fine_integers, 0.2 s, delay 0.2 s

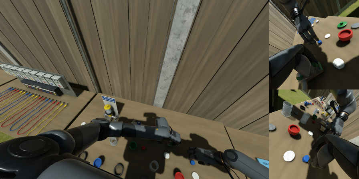R 341 -310 66, 1 0 -100, 20 98 0, 37, tips 17 20 124, 26 73 125, 6 74 124, -15 74 121. L 401 -168 59, 0 -3 -100, -2 100 -3, 15, tips 17 -28 123, 24 -57 123, 6 -62 124, -13 -55 121. Base. Camera 125 27 776, 70 21 -68, 29 -96 0
34116,-30968,6550,3221,31174,33,3685,1656,2026,12380,2593,7340,12491,560,7381,12423,-1502,7428,12121,40089,-16823,5940,-273,31376,-445,1475,1681,-2842,12327,2443,-5700,12327,560,-6234,12383,-1331,-5541,12130,0,0,0

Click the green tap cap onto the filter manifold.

34351,-31141,6396,3225,31206,58,3703,1663,1991,12384,2561,7364,12493,560,7389,12419,-1551,7461,12119,40285,-16901,5748,-279,31444,-294,55,2080,-6099,11008,2350,-4284,11761,560,-5181,12039,-1349,-5533,12132,3,0,-1
